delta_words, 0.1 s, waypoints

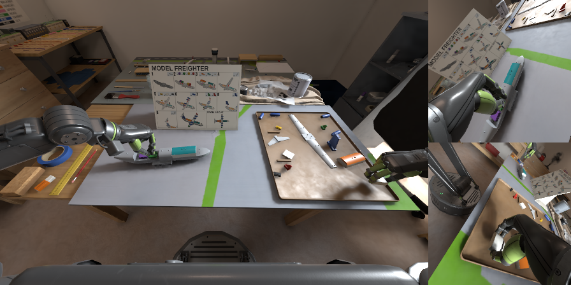R 597 479 237, 0 100 -1, -99 0 14, 38, tips 15 19 124, 24 73 126, 6 71 125, -9 40 60, -21 40 54. L -223 392 296, 1 100 0, -54 1 -84, 0, tips 15 -41 124, 24 -49 125, 6 -50 125, -10 -41 61, -21 -40 55. Base. Head 0 49. Camera 534, 0 76 65, 100 0 0

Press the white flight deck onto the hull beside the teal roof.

R up 32 close 14t502521495i499489498m500491497r500501497l500501497 L right 0 tipaway 0t500496499i499502499m499502499r500500500l500501500 B500500500 E498500
